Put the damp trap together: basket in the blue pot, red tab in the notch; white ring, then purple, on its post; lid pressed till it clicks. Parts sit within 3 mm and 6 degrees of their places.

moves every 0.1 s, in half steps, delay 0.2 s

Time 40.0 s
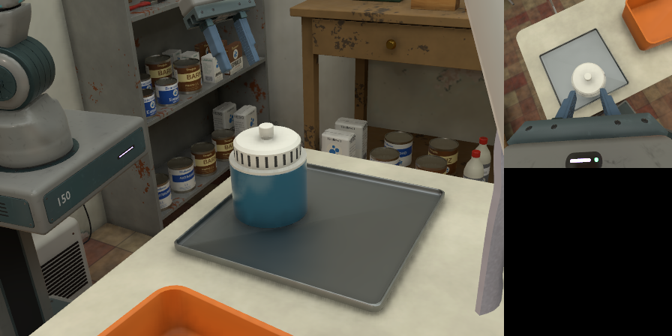C527 R490572477530586459420500440045e395479503

done
